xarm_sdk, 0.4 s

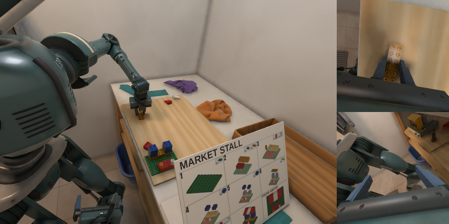R 191 -40 781, -48 77 -42, 87 36 -35, 110. L 230 431 827, -11 30 -95, 92 39 1, 31. Base. Camera 413 -305 1361, -2 82 -57, 99 8 8
right.set_servo_cartesian([190.8, -40.3, 780.8, -140.4, -56.8, 77.7])
right.set_gripper_position(850)
left.set_servo_cartesian([230.0, 430.6, 827.1, 179.1, -18.6, 113.5])
left.set_gripper_position(237)
base.move(0.0, 0.0, 0.0)

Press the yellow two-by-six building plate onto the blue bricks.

left.set_servo_cartesian([256.8, 411.8, 869.2, 179.1, -18.5, 105.3])
left.set_gripper_position(2)
base.move(0.1, -0.1, 0.0)
